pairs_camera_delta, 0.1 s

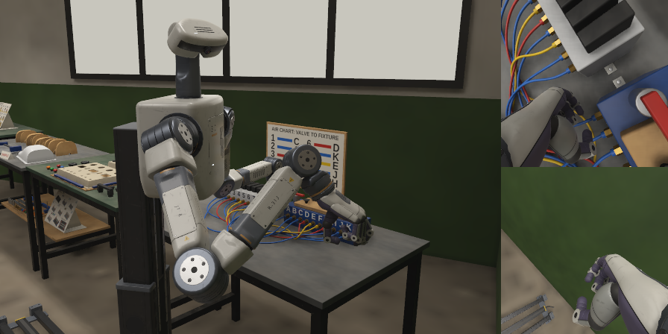R 216 180 1048, 0 98 22, 98 5 -19, 16, tips 17 25 106, 17 69 108, 6 44 74, -10 41 66, -22 40 60. L 141 204 2073, 49 86 -17, 59 -46 -66, 16, tips 17 -25 106, 17 -69 108, 6 -43 74, -10 -41 65, -21 -40 59. Base. Camera 728, 0 -97 -22

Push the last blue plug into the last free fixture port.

R: position x=+0 y=+1 z=-1 grip=+1 thumb thumb_x=+0 thumb_y=-1 thumb_z=+0 index index_x=-1 index_y=+0 index_z=+0 middle middle_x=+0 middle_y=+0 middle_z=+0 ring ring_x=+0 ring_y=+0 ring_z=-1 little little_x=+0 little_y=+0 little_z=+0 | L: position x=+3 y=-8 z=-49 rotation rx=+8.8 ry=-0.9 rz=+7.8 grip=-6 thumb thumb_x=+0 thumb_y=-4 thumb_z=+0 index index_x=+0 index_y=+5 index_z=+0 middle middle_x=+0 middle_y=+0 middle_z=-1 ring ring_x=+0 ring_y=+0 ring_z=+0 little little_x=+1 little_y=+0 little_z=+0 | base forward=+0 left=+0 turn_left=+0.0
